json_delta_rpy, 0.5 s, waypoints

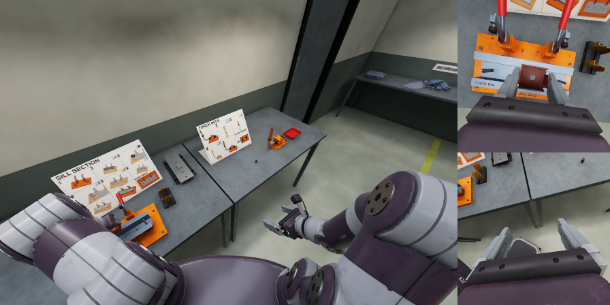R 294 -175 1111, 55 41 -73, 59 -81 -1, 94. L 263 521 1024, 34 27 -90, 64 -77 1, 55. Base. Camera 23 3 1708, 73 2 -69, 3 -100 0

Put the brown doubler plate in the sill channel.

{"right": {"position": {"x": -0.3, "y": 1.0, "z": 0.2}, "rotation": {"roll": 0.0, "pitch": 0.1, "yaw": -0.1}}, "left": {"position": {"x": -92.4, "y": 99.4, "z": -28.4}, "rotation": {"roll": 0.3, "pitch": 0.2, "yaw": 0.7}, "grip": 0.48}}
